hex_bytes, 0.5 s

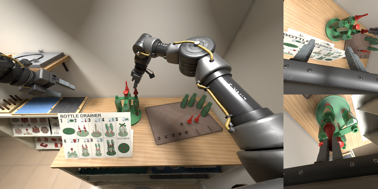R -44 388 546, -25 97 7, -26 0 -97, 9. L -356 278 352, 30 82 49, 90 -41 13, 76. Base. Head -9 40. Camera 713, 0 65 76, 100 0 0

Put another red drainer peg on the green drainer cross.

80B80482E800800800FFF8008008008008008004E5800800800800800
